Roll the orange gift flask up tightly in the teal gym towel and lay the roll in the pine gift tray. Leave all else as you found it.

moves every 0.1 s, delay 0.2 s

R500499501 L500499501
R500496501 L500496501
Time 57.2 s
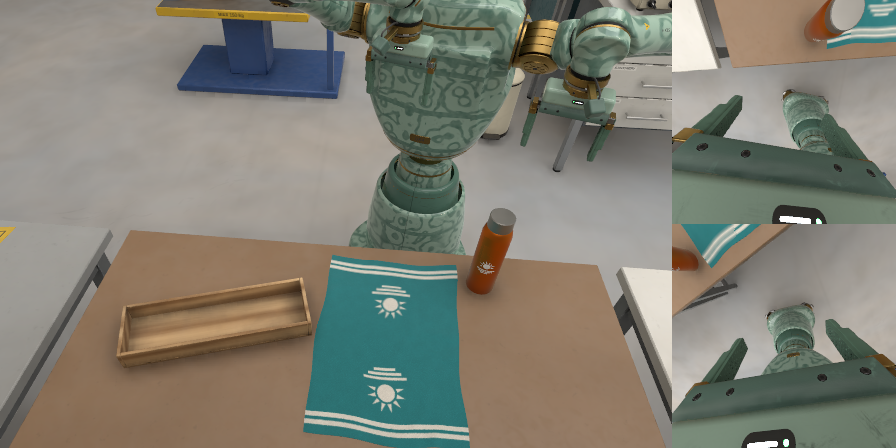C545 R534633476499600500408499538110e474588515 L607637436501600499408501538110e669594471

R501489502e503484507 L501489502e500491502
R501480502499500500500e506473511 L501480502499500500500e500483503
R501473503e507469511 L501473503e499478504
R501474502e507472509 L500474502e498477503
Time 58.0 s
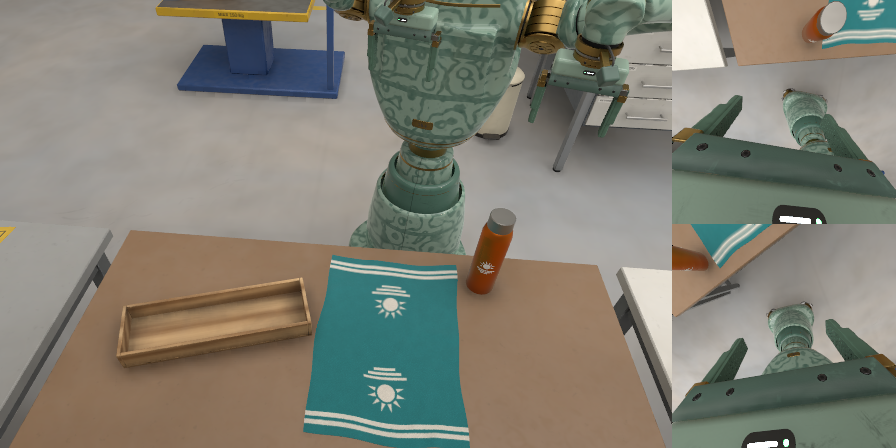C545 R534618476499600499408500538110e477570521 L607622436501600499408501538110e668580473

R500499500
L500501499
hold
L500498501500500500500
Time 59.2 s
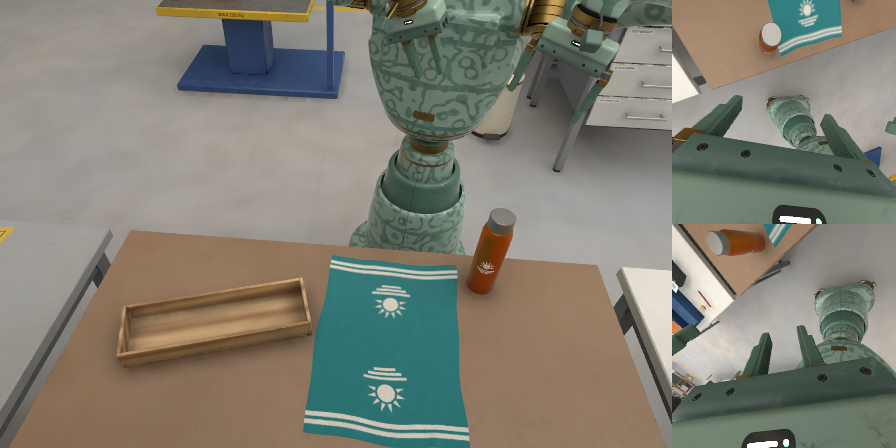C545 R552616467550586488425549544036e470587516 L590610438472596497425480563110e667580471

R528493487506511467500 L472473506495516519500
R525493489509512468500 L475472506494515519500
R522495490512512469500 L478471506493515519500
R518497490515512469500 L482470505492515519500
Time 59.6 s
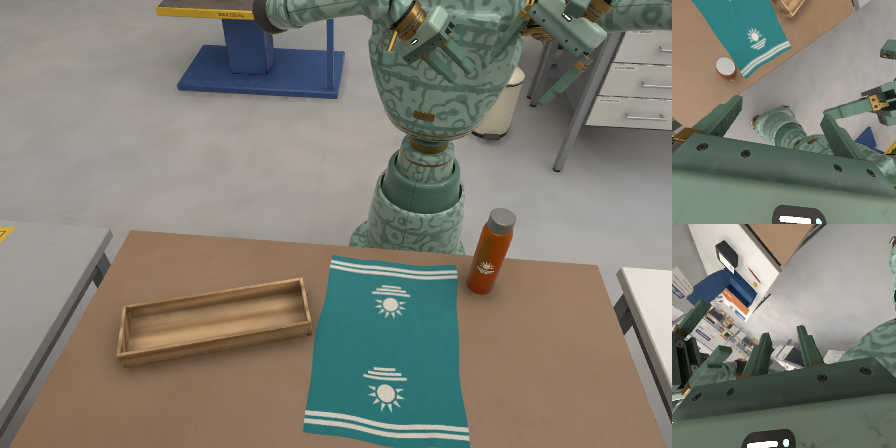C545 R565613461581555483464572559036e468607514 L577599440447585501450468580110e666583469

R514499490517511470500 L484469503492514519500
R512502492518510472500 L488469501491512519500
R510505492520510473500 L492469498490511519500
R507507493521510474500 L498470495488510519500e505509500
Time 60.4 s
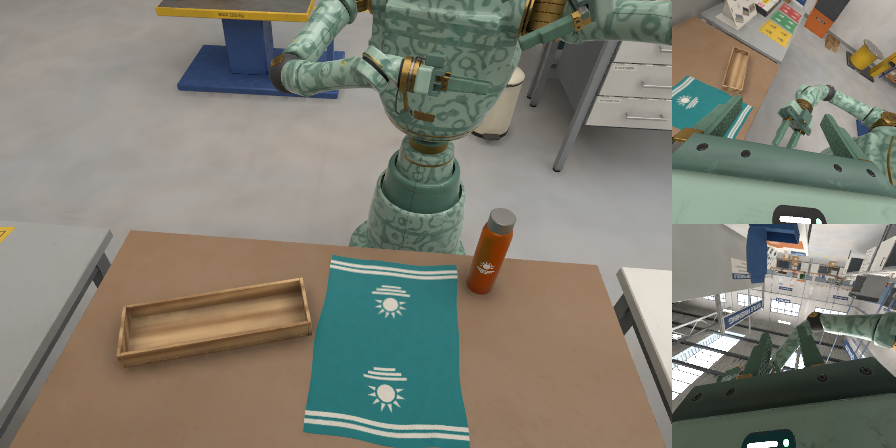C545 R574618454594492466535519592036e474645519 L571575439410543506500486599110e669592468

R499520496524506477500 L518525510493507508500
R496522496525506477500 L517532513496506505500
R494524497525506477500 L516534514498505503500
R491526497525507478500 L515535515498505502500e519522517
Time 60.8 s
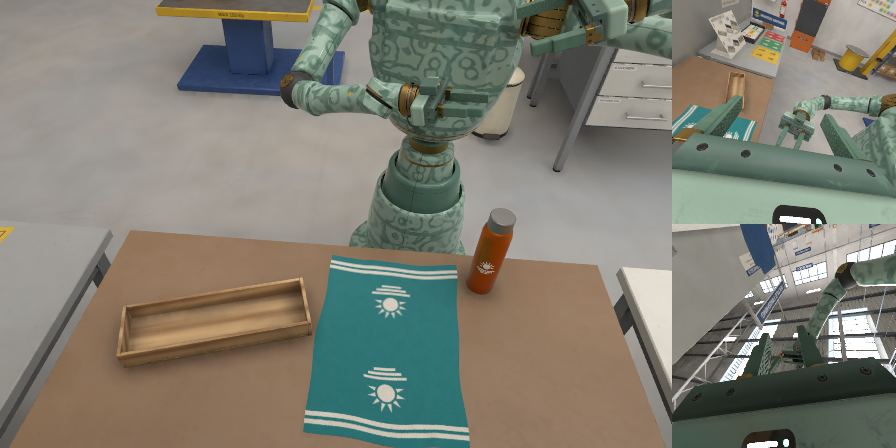C545 R573627452584477452541471586036e478659527 L579586442406533511510496599110e680602474

R489527496525507478500 L515534515499505502500e515526515
R486527494524508479500e493503511 L514533514499505501500e511526513
R485528493523509482500 L512531513499505500500e509525512
R483528493522510484500 L512531513500504500500e507523512
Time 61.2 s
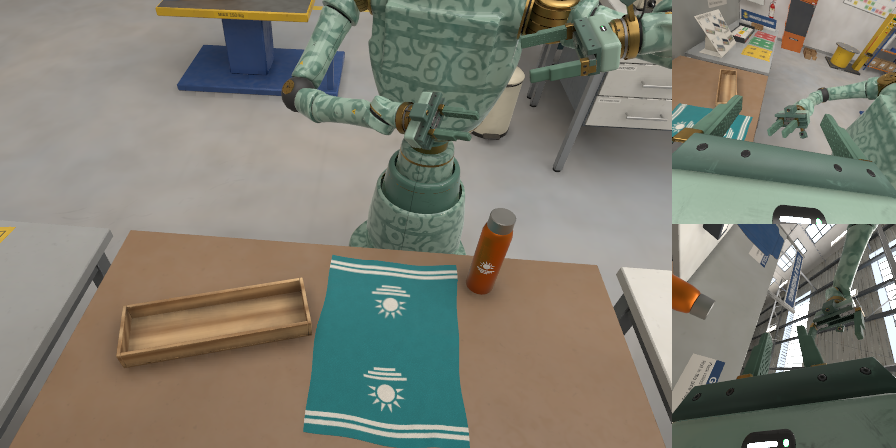C545 R569637450572473436535434567036e476664533 L584599448406531516516498599110e687612481

R481533493522511485500 L511531513500504500500e507523513
R480536495523512486500 L512532513500504500500e507523515
R478540500526513488500 L513533514500505500500e506525516
R476541507528515490500 L514535515500505500500e505526517
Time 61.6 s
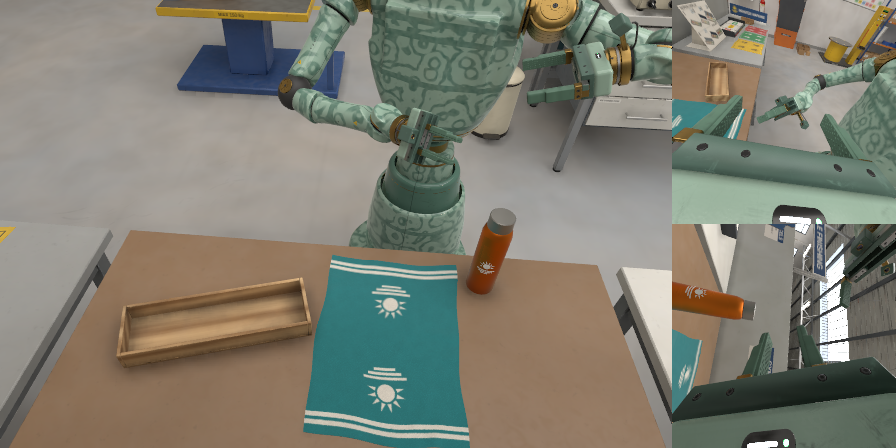C545 R561651447555484418525410535036e474665537 L589612453407531521522499598110e690622487

R476538518530516492500 L514536516500505500500e502533518
R477533528531516494500 L514536516501504500500e499535519
R477529536531515496500 L514536516501504499500
R477526541531515497500 L513536516500505499500
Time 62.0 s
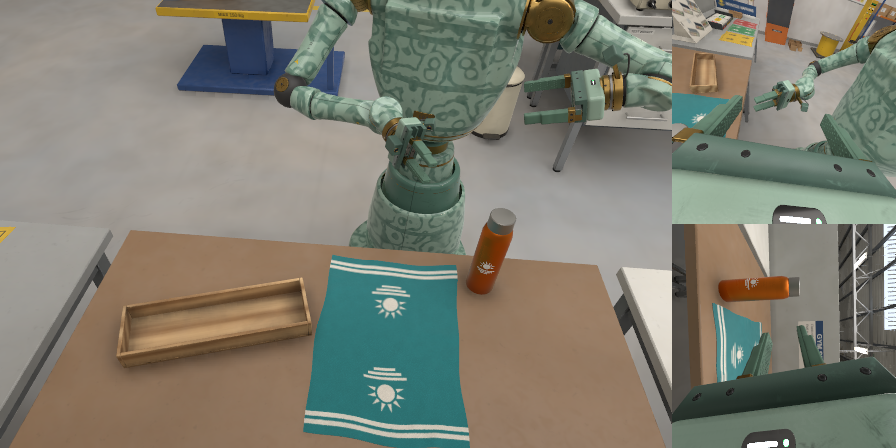C545 R550667454534517408516402488036e470666543 L595628459409530527528500596110e691635495

R477525545531515497500 L513536515500505500500
R478523547531515497500 L514536515500504500500
R478521548532516498500 L514536515500504499500
R478520550532516498500 L513535515500505499500
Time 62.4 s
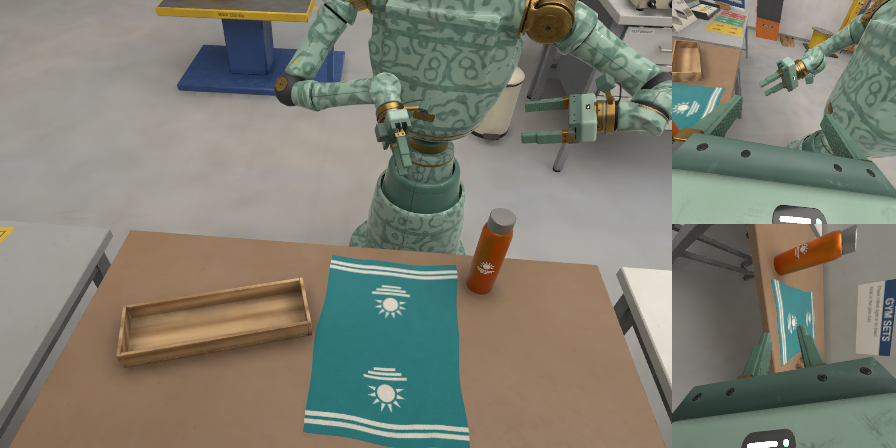C545 R539680476514561422502421438036e471670551 L602645467411530533535500594110e691646505

R478520551532516498500 L513535515500505500500
R478520552532516498500e520515513 L514536515500505500500
R480518552531515498500e493496500 L514535515500504499500
R481516552531515498500e460469483 L513535515500504499500
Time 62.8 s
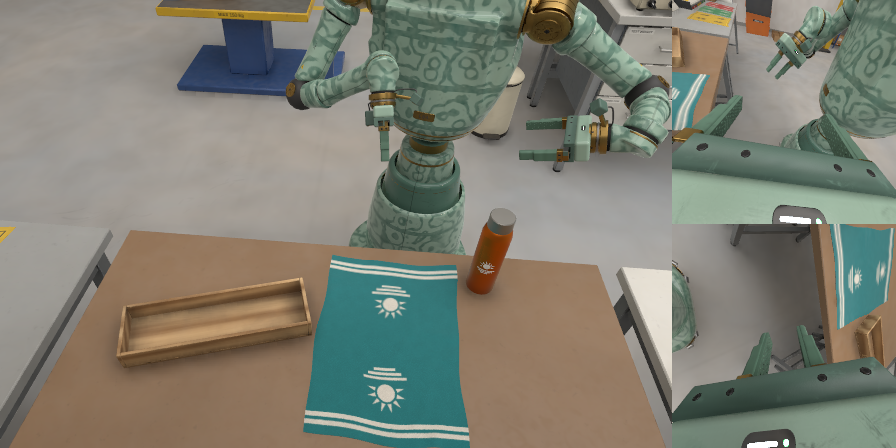C545 R531687495504588452486453413036e479678557 L607659472413530539540500591110e690651514

R478516553532516498500e445452479 L513535515500505499500
R479513549530516498500e452453487 L512532513500504500500
R487507530519511499500e474471494 L508519508
R496501510 L503506503499501499500
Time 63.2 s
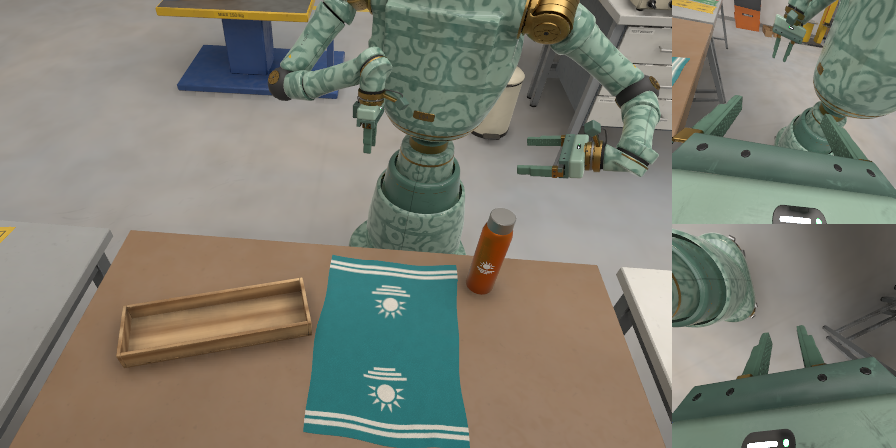C545 R522694517500600493465494406036e461662552 L613674478415530544546500589110e690655520

hold
hold
hold
hold
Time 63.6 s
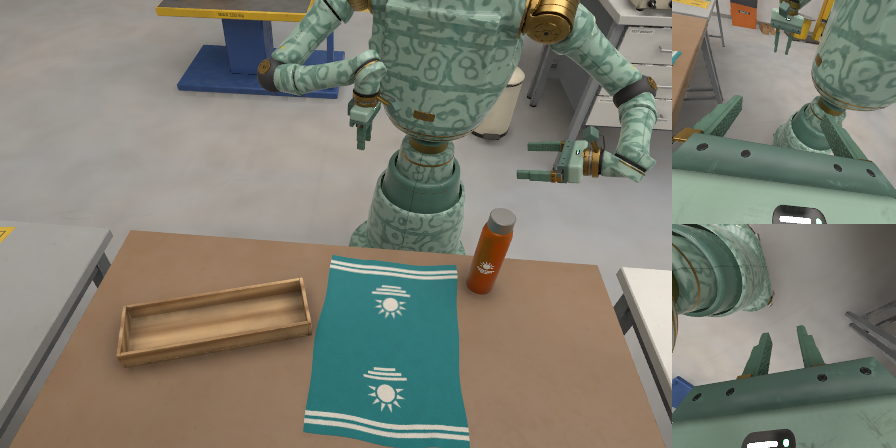C545 R521694520500600500462499408036e459660551 L613675479416531544547500589110e690655521

hold
B503500501
B506500502
B509500504
B511500505
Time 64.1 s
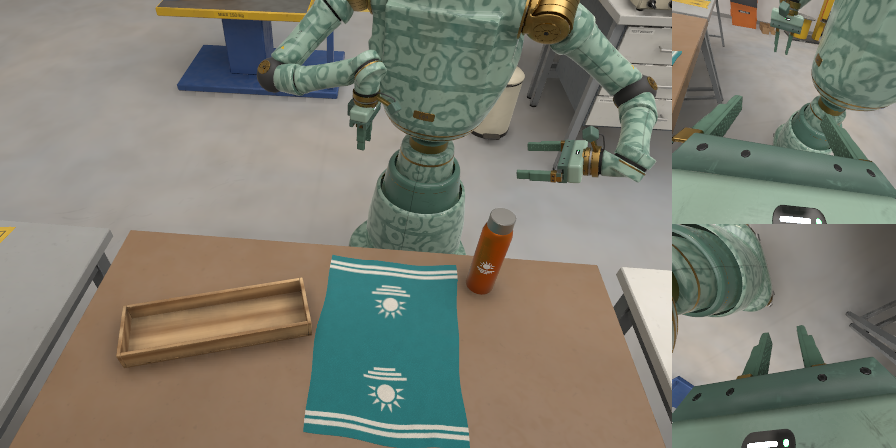C545 R521694519500600499462499408036e458660550 L613675478416531544546500589110e689655520

B513499506
B516499506
B519499507
B521500508
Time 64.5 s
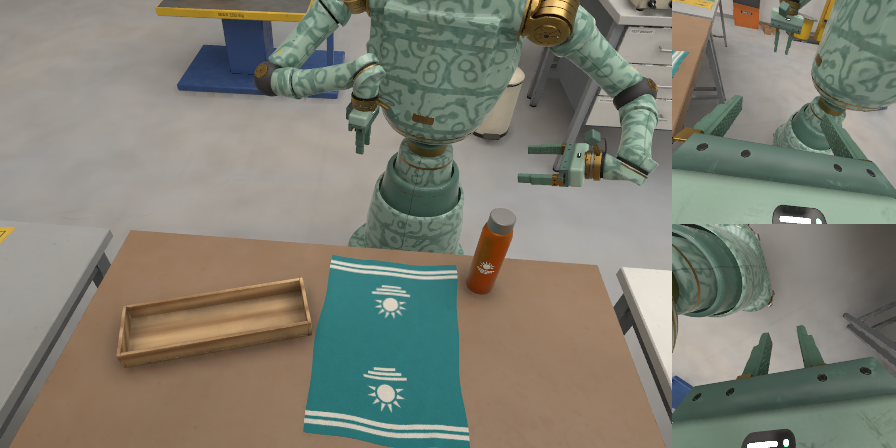C545 R519694513500600499463499407036e456660543 L613675474415531543545500589110e688655517

B523500510
B525499511
B527499511
B529499511
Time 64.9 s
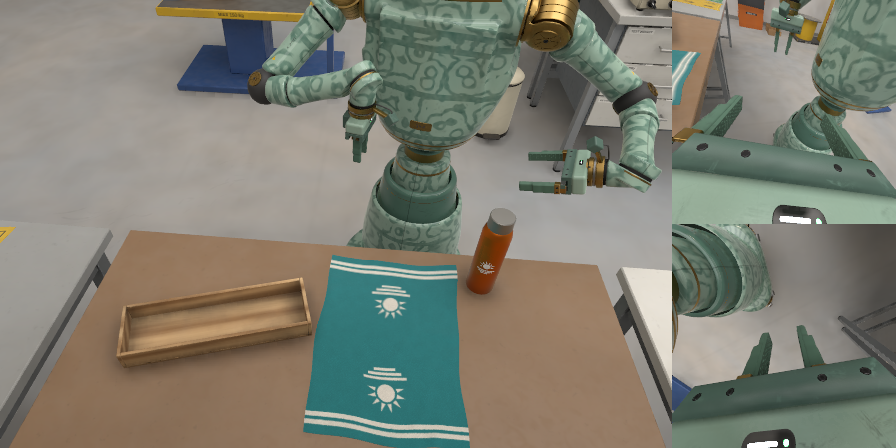C545 R517694503500600499466499406036e453660530 L611675467414531540543500590110e685655511

B530499512
B531499513
L500499501 B532500513
B534500513
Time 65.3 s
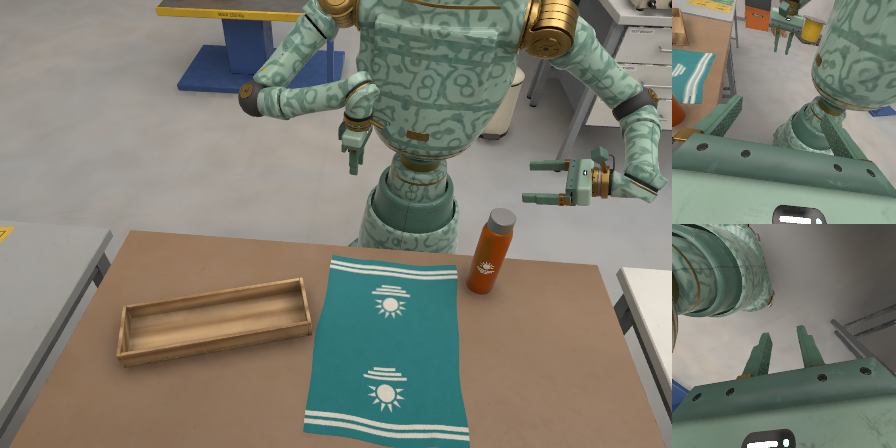C545 R514694490500600499469499405036e450660514 L610675456413531537539500592110e682655503

B534499514
B534499514
B535499514
B535499514
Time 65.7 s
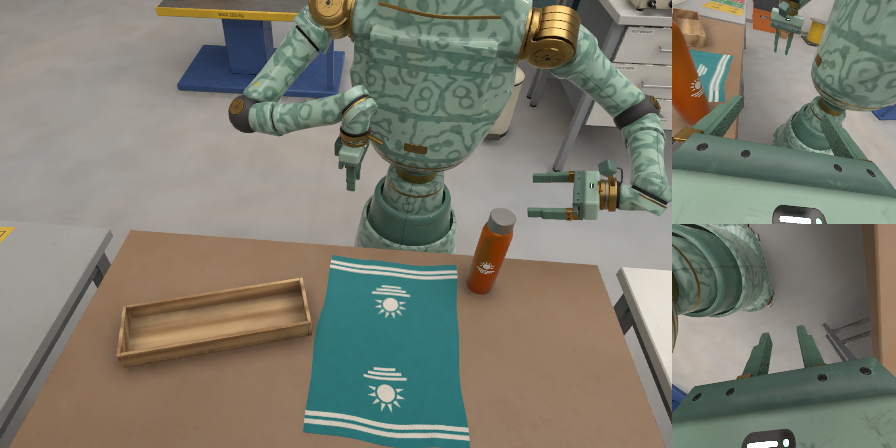C545 R512694474500600500473500404036e446660496 L609675444411531534536500593110e679655494

B534499514
B534499514
B534499514
B532499513
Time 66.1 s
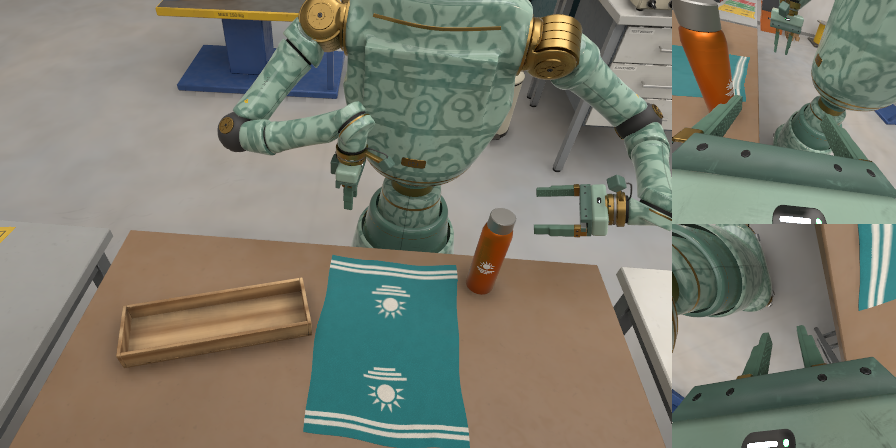C545 R510694455500600499478499403036e444660476 L608675431410531530531500595110e676655485

B531500512
B530500512
B528499512
B526499511
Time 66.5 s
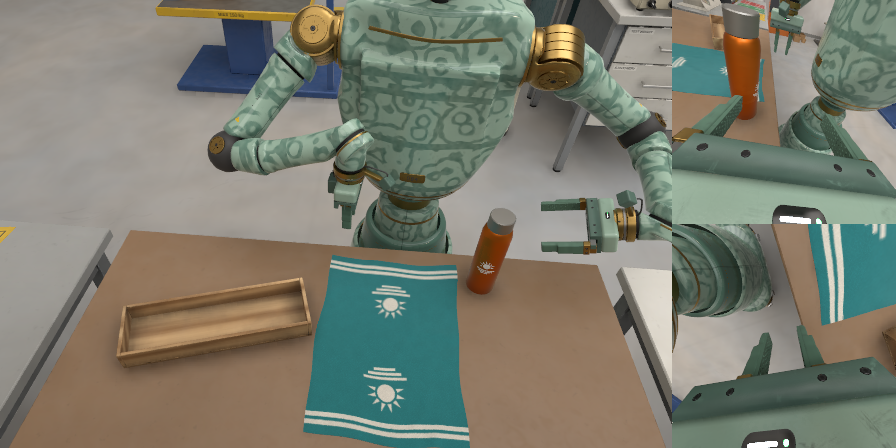C545 R509694442500600499481499402036e442660459 L608675421409531526528500596110e674655476

B525499510
B523499509
B521499508
B518500507
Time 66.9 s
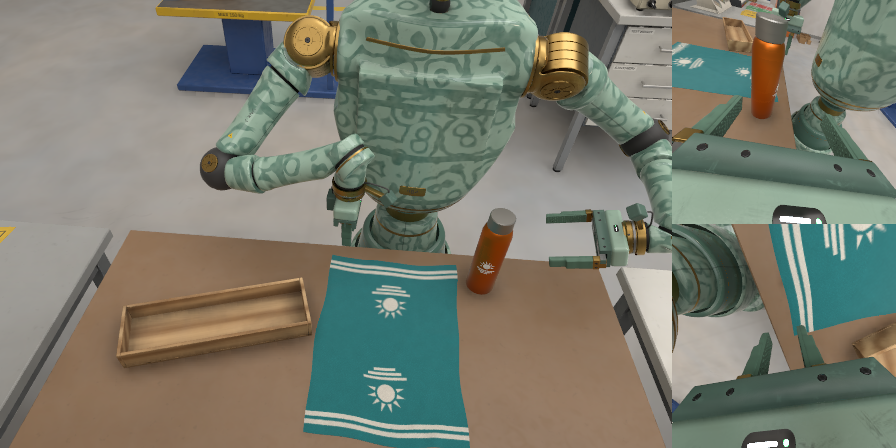C545 R509694428500600499485499401036e441660445 L608675411408531523524500597110e672655469

B516500507
B513500506
B510500504
B508500503
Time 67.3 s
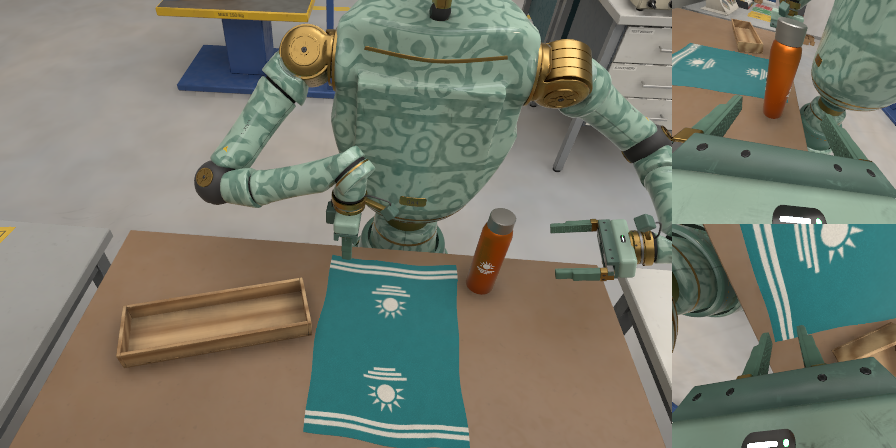C545 R509694421500600499486499401036e441660436 L609675405407531522523500597110e672655465

B505499502
hold
hold
hold
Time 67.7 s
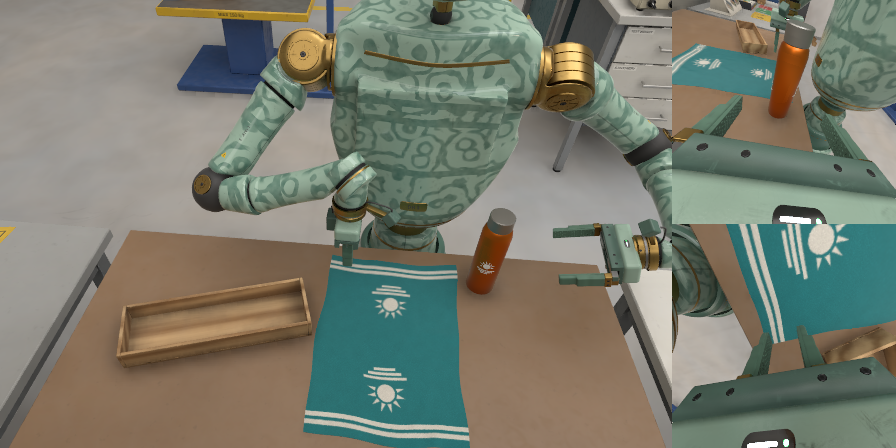C545 R509694418500600500487500401036e441660433 L609675403407531521522500598110e671655463

hold
hold
hold
R501506501 L484507504
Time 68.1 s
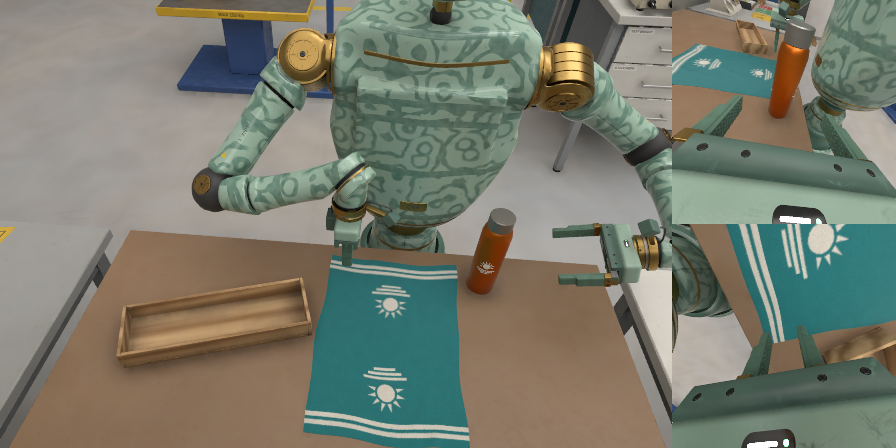C545 R509694418500600499487499401036e441660433 L609675403407531521522500598110e671655463

R503512500 L470514507
R502511500501499500500 L476511506
R501505500 L491504503
L499501501
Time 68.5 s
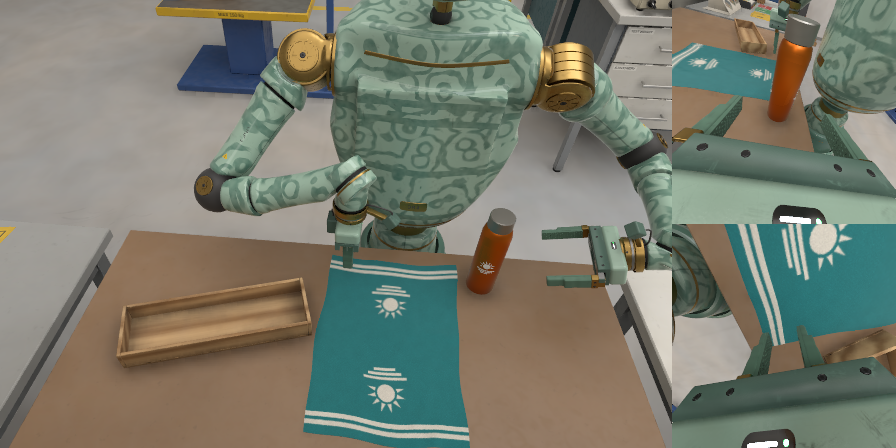C545 R509698418500600500487500401036e442662435 L601679405407531521522500598110e667660464

hold
hold
R503511507 L483508507
R506521513 L467516513
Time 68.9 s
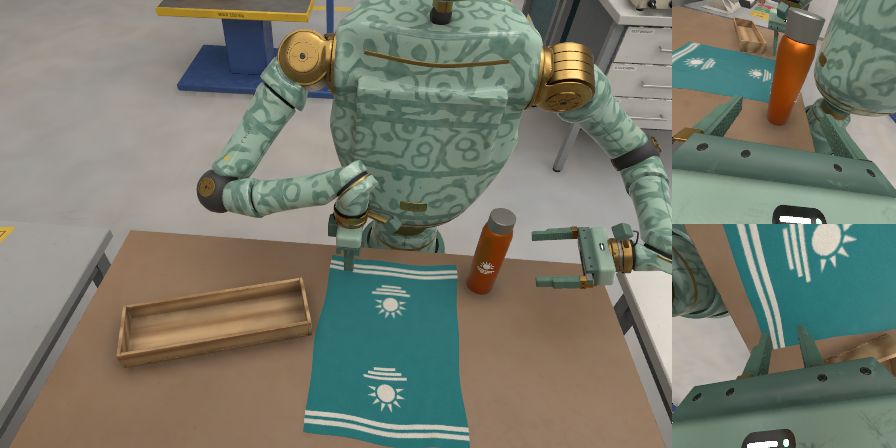C545 R510698418500600500488500401036e442663435 L600679405407531521522500598110e667660464

R505521513e507518522 L461516514
R502516507e505513518 L465512511e477520509
R501512503e503509513 L470506509
R500508501 L475502506
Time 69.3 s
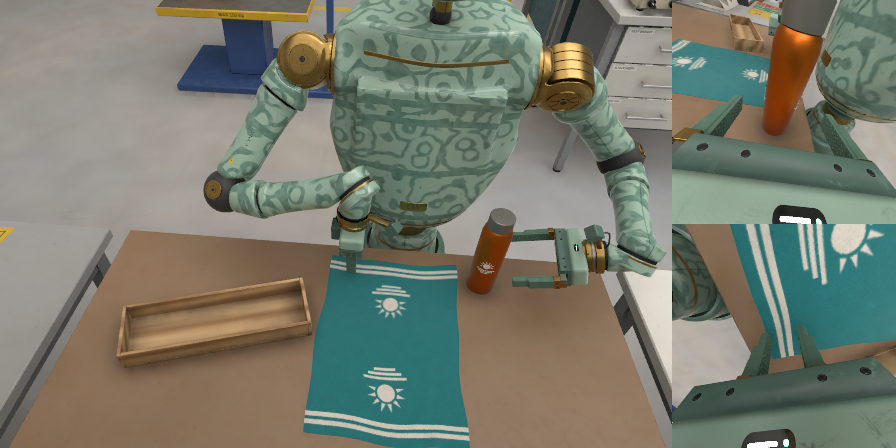C545 R511706422500600500488500401036e444669443 L587685410407531521522500598110e659668468

R500504500 L486500504
hold
L500500500
L500500499500499500460
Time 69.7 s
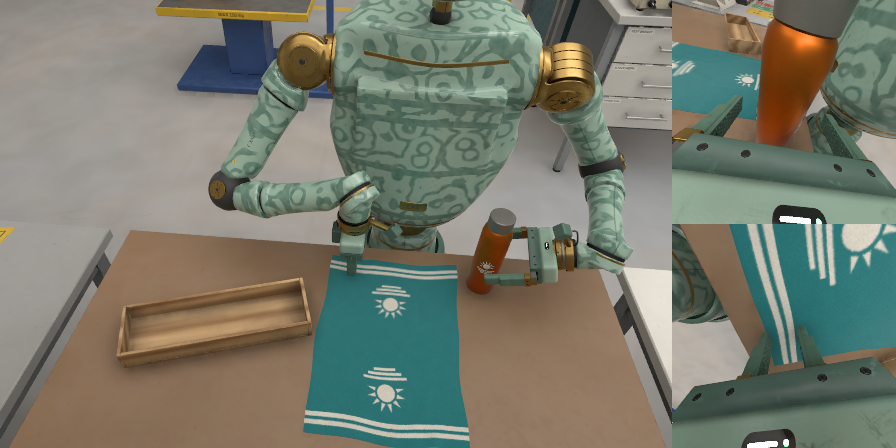C545 R512708423500600500488500401036e445670445 L578686412407531521522500598110e655671468

L500500500500499500460
L500499500500500500460
L500499500500500500460
L500500500500500500460
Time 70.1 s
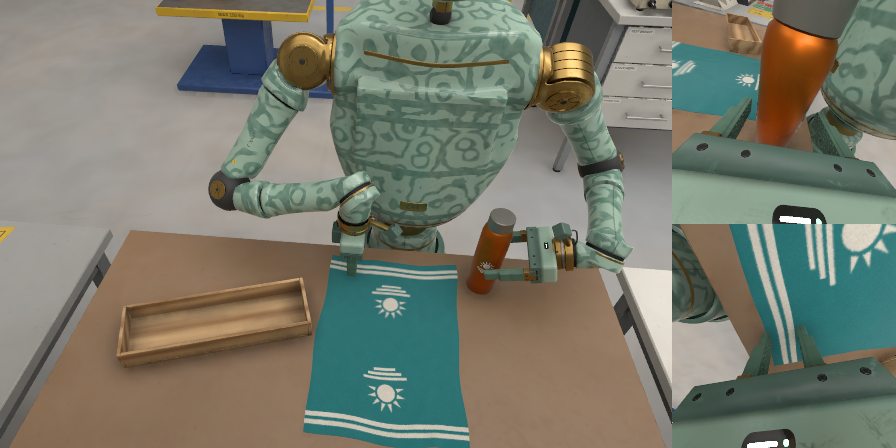C545 R512708423500600500488500401036e445670445 L578686412407531520521500598070e655671469

L500500500500500500490
L500496500500500500490
L500477500500500500490
L499455500
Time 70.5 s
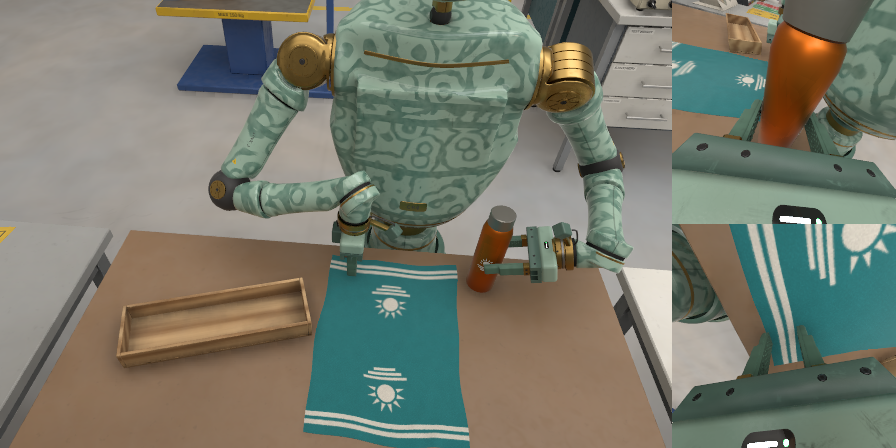C545 R512708423500600500488500401036e445670445 L578686412407531520521500598059e655671469

L499444500e519485484
L499447500e516486482
L500466500
L500486500
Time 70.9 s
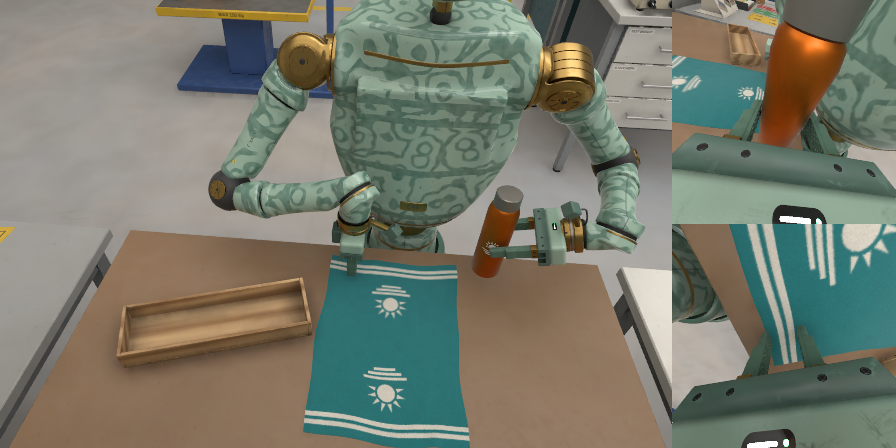C545 R512708423500600500488500401036e445670445 L578668412407532520521500598059e663665463

hold
hold
hold
L491503492499500493500
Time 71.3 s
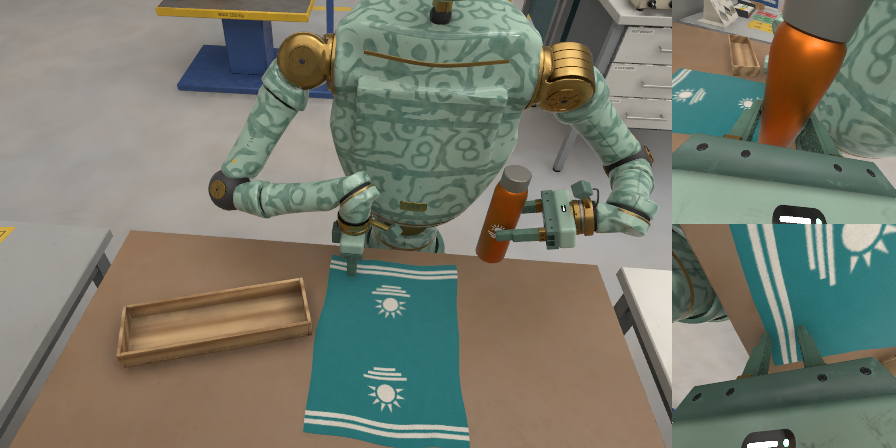C545 R512708423500600500488500401036e445670445 L578662412407531520521500598059e664664462

L481506485497500485500
L478507481496499481500e499496448
L479507482496499481500e494496446
L479507482496499481500e488495444
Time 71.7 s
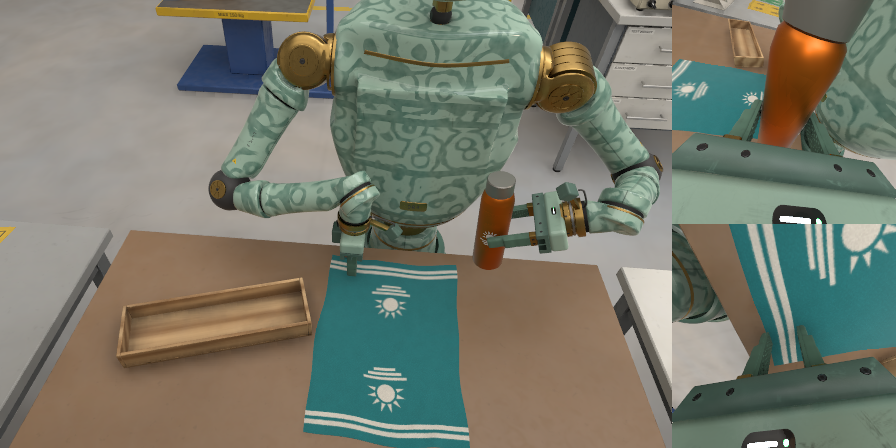C545 R512708423500600500488500401036e445670445 L572664407414548519521499598059e664663447

L479507481497499481500e482495444
L479507482497499481500
L480508483496499481500
L481508485496499481500
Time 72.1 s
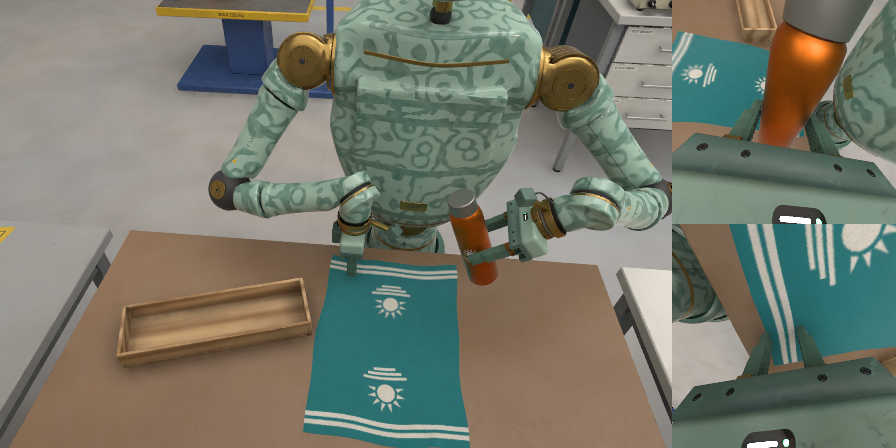C545 R512708423500600500488500401036e445670445 L563668399432571515520498598059e657661423

L481508486496499481500
L481509488496499482500
L481510489497499482500
L482511491497499482500
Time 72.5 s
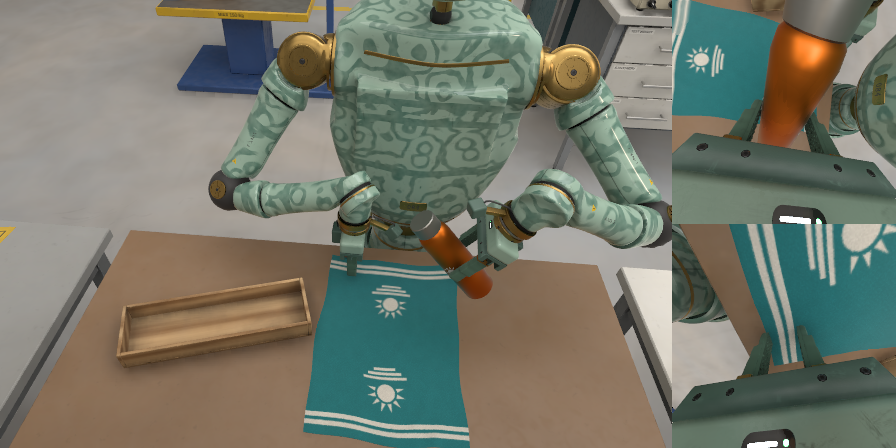C545 R512708423500600500488500401036e445670445 L554673392458590509517498599059e643655403

L482511492496499481500e459483471
L483511494496499481500
L483512495497499482500
L483513496497499482500
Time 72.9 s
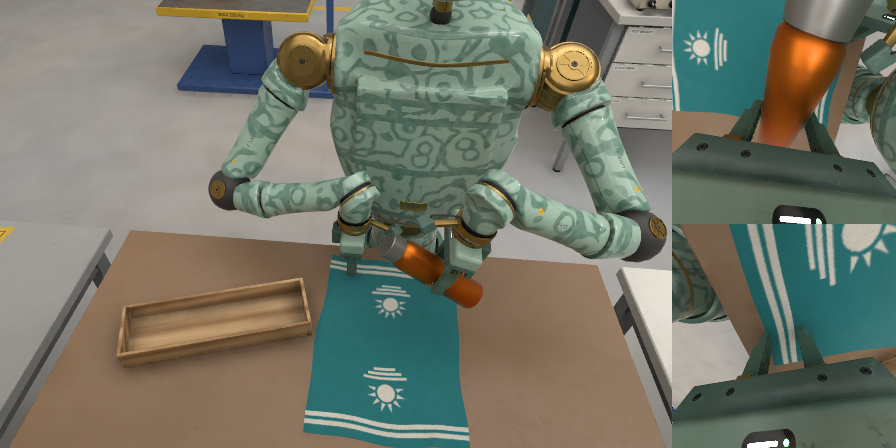C545 R512708423500600500488500401036e445670445 L547677389482598504515499599059e626647390

L483513497497500482500
L482513497496500482500
L483513497496499482500
L484517497497499483500
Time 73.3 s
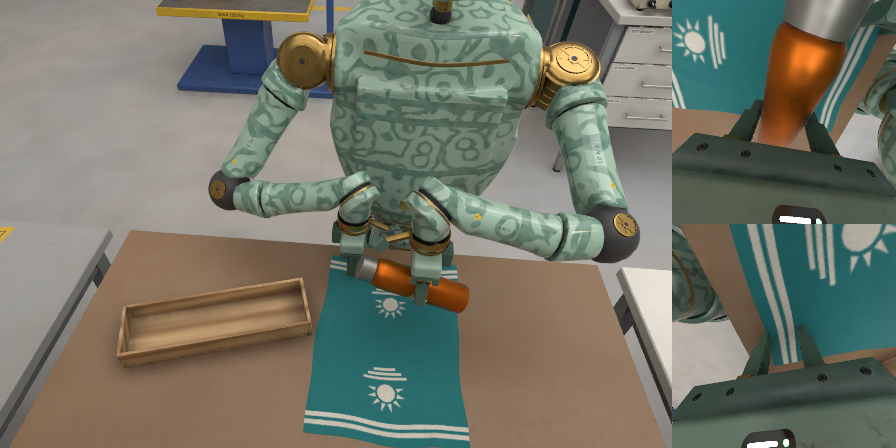C545 R512708423500600500488500401036e445670445 L540684387510600499514499599059e606638383

L487520498498500486500e461500506
L492514499498500492500
L497505500
L499500500500500500500
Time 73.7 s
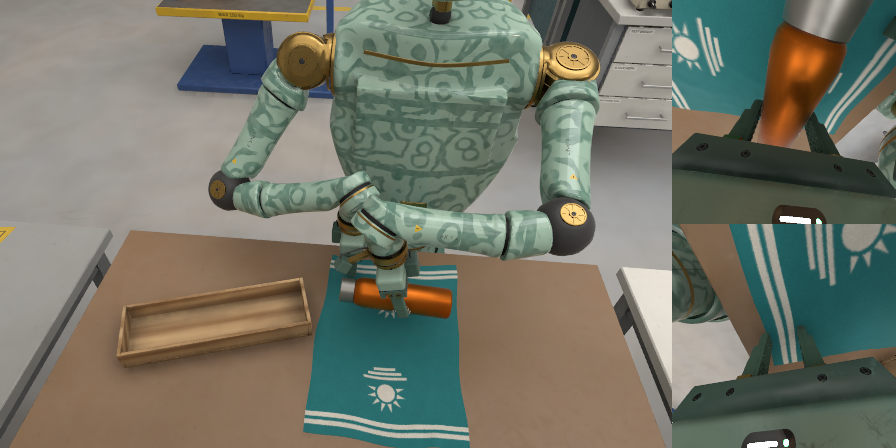C545 R512708423500600500488500401036e445670445 L534691386531595496512501599059e590636384

hold
hold
hold
L499517500500499500500
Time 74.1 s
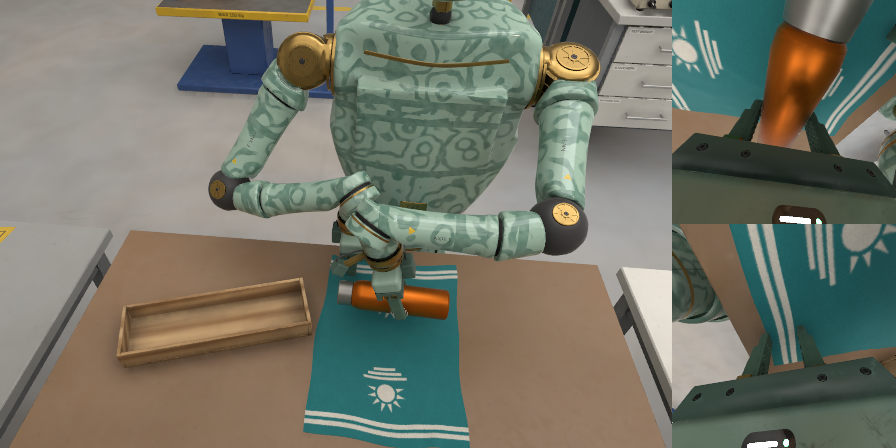C545 R512708423500600500488500401036e445670445 L534691386531595496512500599059e589636384

L499533500
L499531500500499501500
L499519500
L500508500e501510505
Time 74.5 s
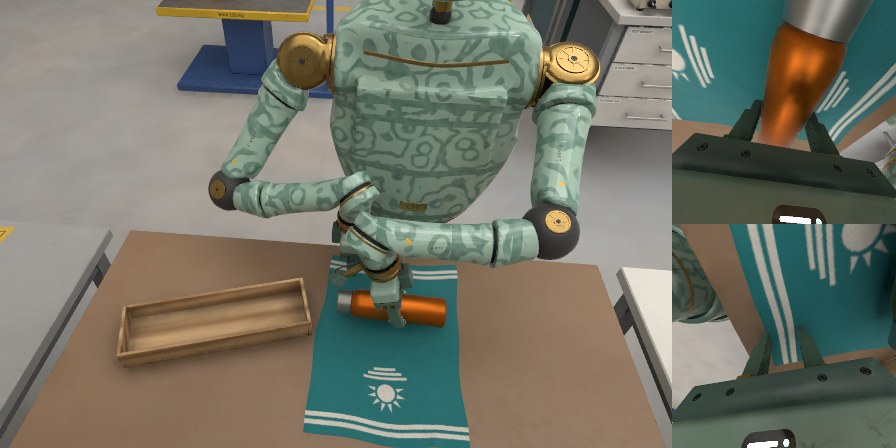C545 R512708423500600500488500401036e445670445 L534701386531595497511500599059e589644387

hold
hold
L501506500500500500524
L501506500
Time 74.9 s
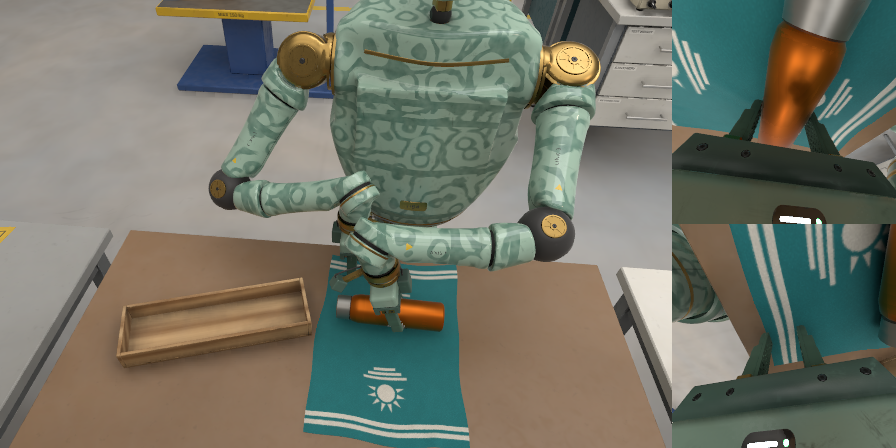C545 R512708423500600500488500401036e445670445 L533702386530595496511500599059e589645388

hold
hold
hold
hold
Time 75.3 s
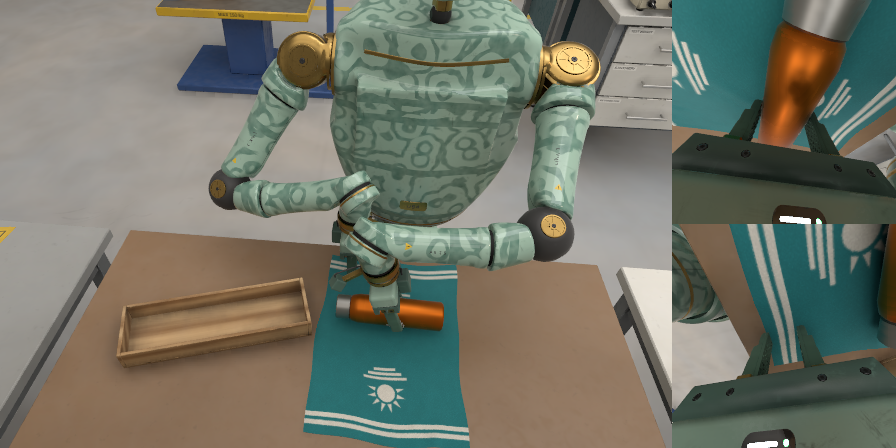C545 R512708423500600500488500401036e445670445 L534703386531595496511500599079e589645388

L501496500
L506477500
L514461500500500501490
L521464508501500504500
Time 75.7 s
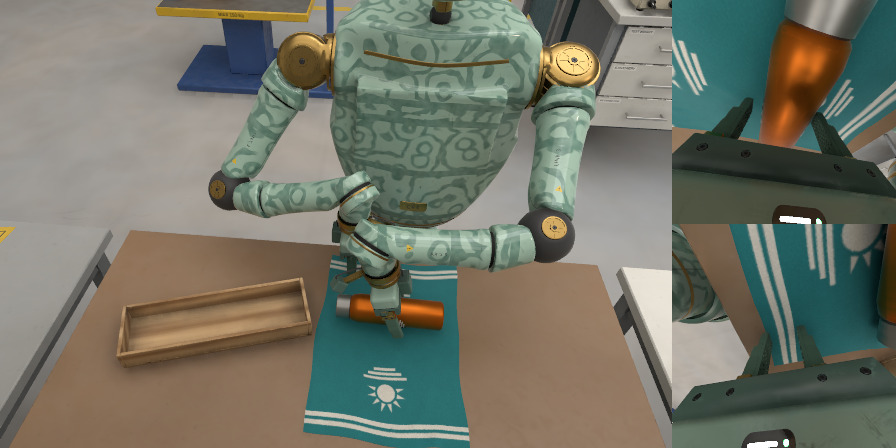C545 R512708423500600500488500401036e445670445 L535697386530595496511501599083e590643387

L525478520501500507479
L527496531502500510500e541512501
L527511538503500512484e546530511
L528519541503500513500e547537519
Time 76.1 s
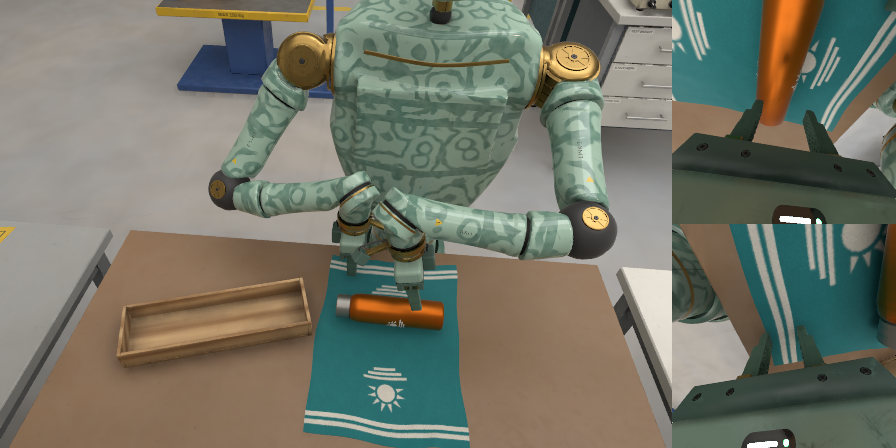C545 R512708423500600500488500401036e445670445 L544690393520598497512501599057e605638383

L526521541502500513495e546537525
L520526540502500510500e536537529
L514529537501501506500e523534530
L508527525e513525524
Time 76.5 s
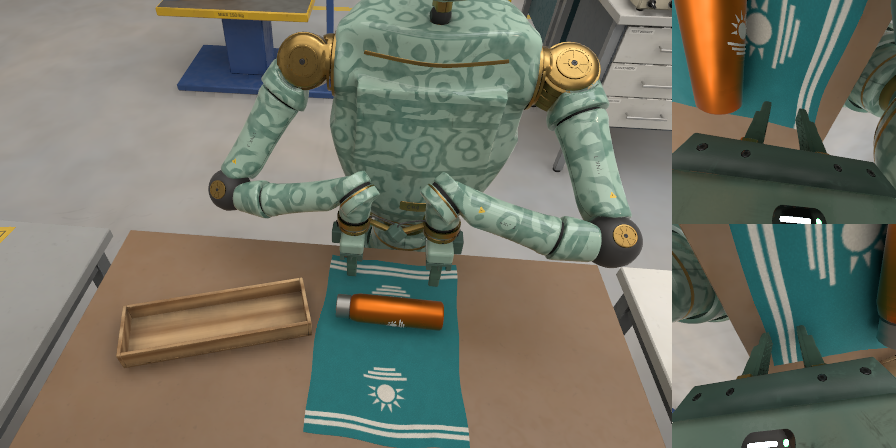C545 R512708423500600500488500401036e445670445 L555700411502600499512500599036e623655393

L503521513501500500500e506516517
L500512504
hold
hold
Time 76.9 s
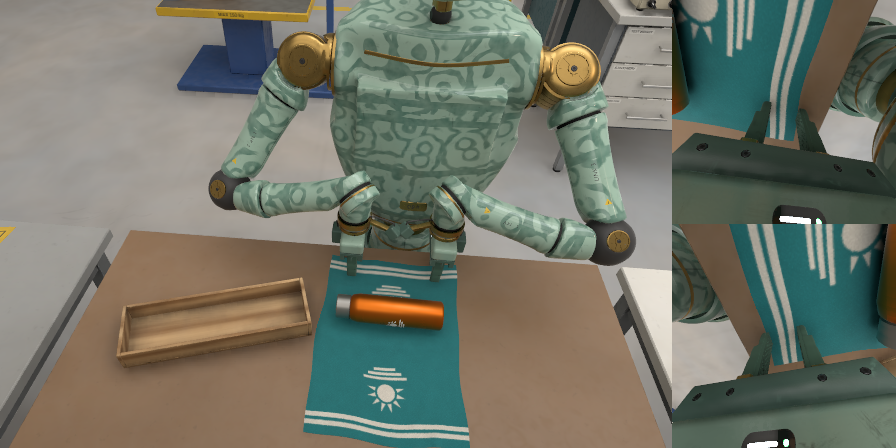C545 R512708423500600500488500401036e445670445 L557707418500600499512501599036e627662401

R500503499 L500504500
R500503498500500500490 L500503499501500500490
R500503496500500500490 L500503497501500500490
R499503495500500500490 L500503496501500500492
R499503495 L499503494
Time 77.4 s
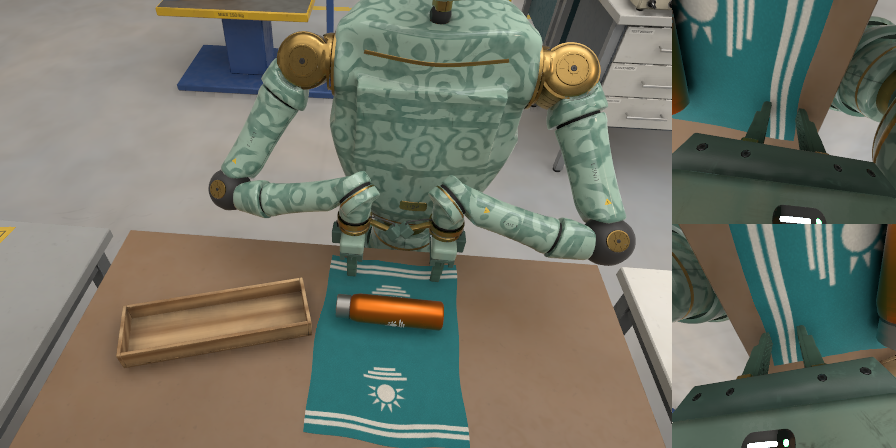C545 R512708422500600500488500401026e445670444 L557707417500600500512500599026e627662400

R499503495500501500490 L499503494500500500492
R499503495500500500491 L499503494
R499503495500500500492 L500503495500500500495
R499503496500500500495 L500503495500500499495
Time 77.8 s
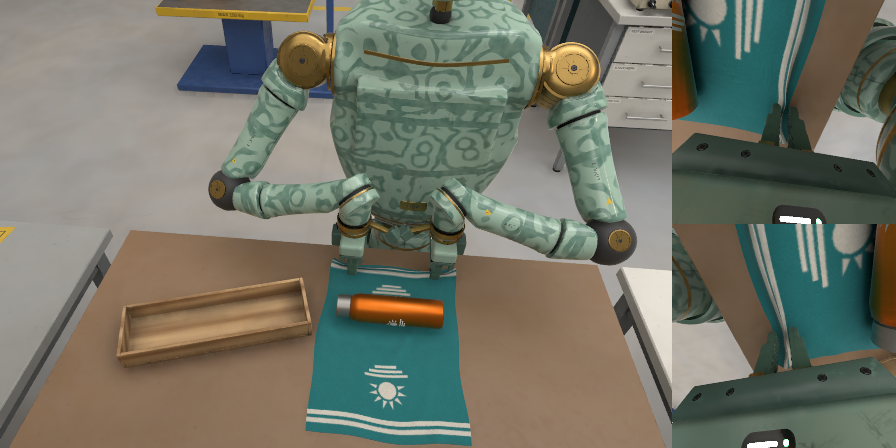C545 R511708420500600500488500401010e445670444 L556707416499600500513500599011e627661400

R499503497
hold
hold
hold
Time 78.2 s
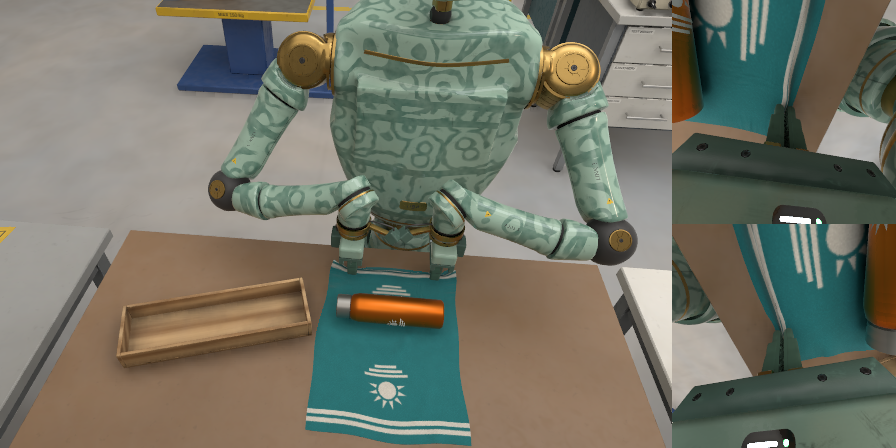C545 R511708419501600500488500401002e445670444 L556707415500600500513500599003e627661400

R499485491502500500500 L499485490503500500500
R498468482505500500500 L498467480505500499500
R497460476506500499500 L496458473507500499500
R497462475507500499500 L496460472508500499500e497469479
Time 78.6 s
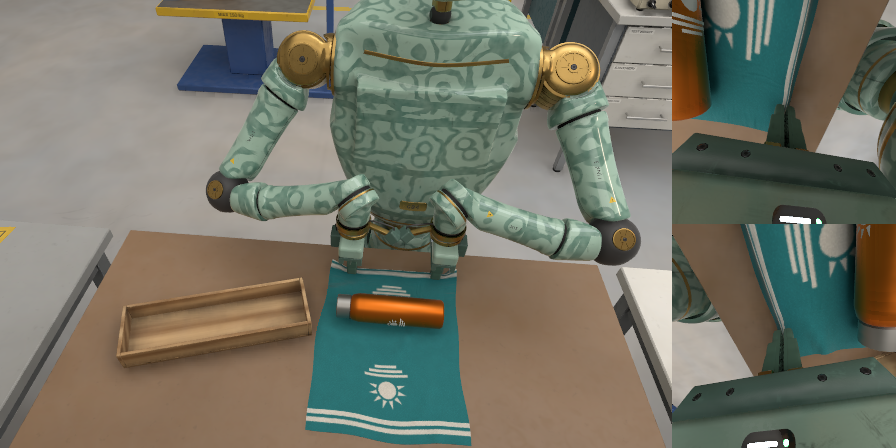C545 R511702416500600504488504401002e444665436 L556701411500600503513497599003e627655395

R496466471509500499500 L495466469509500499500
R496473466510500498500e503475474 L495474464510500499500
R496482463511500498500 L495484459510500499500
R495491462511500498500e508481479 L495494459511500498500
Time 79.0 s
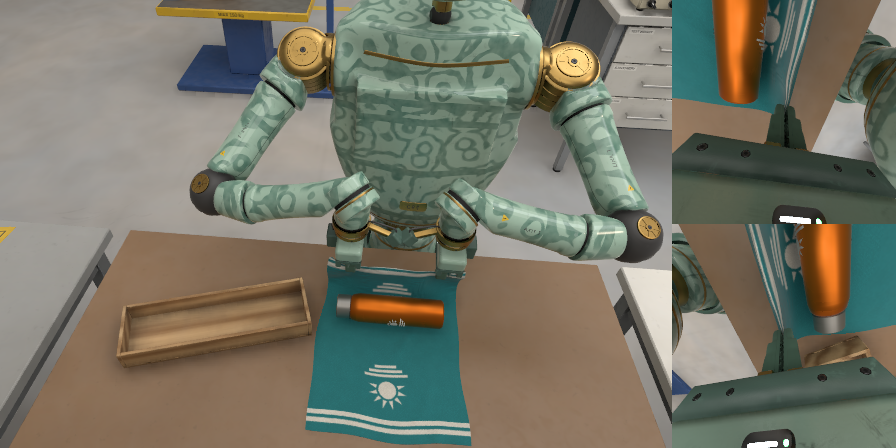C545 R509688403502599516488516402002e443651421 L554686397502599517512483598003e625643387

R495502464510500498500 L495505463511500498500
R495511468510500498500 L495513468510500499500
R497517476510500499500 L497520476509500499500
R498518483509500499518e514500491 L498522484508500499517e484513504
